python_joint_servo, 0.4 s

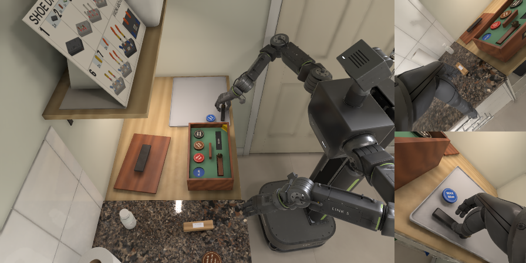R joints 95 82 -110 126 45 -60 72, 462 -342 43, 1 0 -100, 97 -24 1, 19, tips 13 26 104, 20 57 105, 5 58 105, -8 34 54, -18 33 49. L joints -16 118 17 124 91 -43 36, 468 284 191, 0 0 -100, -97 25 0, 81, tips 13 10 103, 18 -89 104, 3 -90 105, -11 -90 102, -24 -88 86. Torso joints 735. Base. Camera 705 624 1088, -6 -62 -78, -99 14 -3
right.servo_j([1.650, 1.431, -1.925, 2.194, 0.782, -1.052, 1.262])
right.gripper.move(0.019)
right.move_thumb(0.013, 0.026, 0.104)
right.move_index(0.020, 0.057, 0.105)
right.move_middle(0.005, 0.058, 0.105)
right.move_ring(-0.008, 0.034, 0.054)
right.move_little(-0.018, 0.033, 0.049)
left.servo_j([-0.271, 2.061, 0.293, 2.161, 1.592, -0.742, 0.628])
left.gripper.move(0.081)
left.move_thumb(0.013, 0.010, 0.103)
left.move_index(0.018, -0.089, 0.104)
left.move_middle(0.003, -0.090, 0.105)
left.move_ring(-0.011, -0.090, 0.102)
left.move_little(-0.024, -0.088, 0.086)
torso.move(0.735)
base.move(0.000, 0.000, 0.000)

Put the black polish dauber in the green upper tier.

right.servo_j([1.644, 1.427, -1.927, 2.190, 0.777, -1.051, 1.268])
right.gripper.move(0.026)
right.move_thumb(0.013, 0.020, 0.104)
right.move_index(0.020, 0.059, 0.105)
right.move_middle(0.005, 0.059, 0.105)
right.move_ring(-0.008, 0.034, 0.056)
right.move_little(-0.018, 0.033, 0.051)
